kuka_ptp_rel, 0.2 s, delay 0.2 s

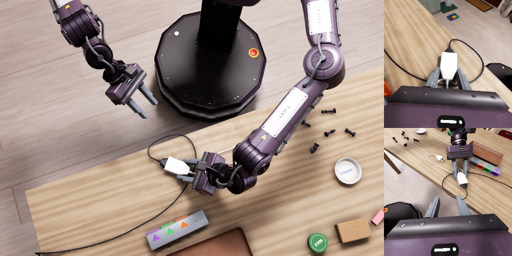R joints 63 59 -52 111 -63 8 -120, 524 -109 119, 29 68 -68, 95 -26 15, 40. L joints 93 19 -115 51 -36 53 -129, 648 34 18, -6 -71 -70, -100 9 -1, 41. Torso joints 592. Camera 881 65 1236, -28 -3 -96, -25 97 4

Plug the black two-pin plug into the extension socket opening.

L: PTP_REL {A1 -0.20, A2 -0.32, A3 -0.02, A4 -0.65, A5 0.04, A6 0.65, A7 0.12}
L: GRIP(61.9)
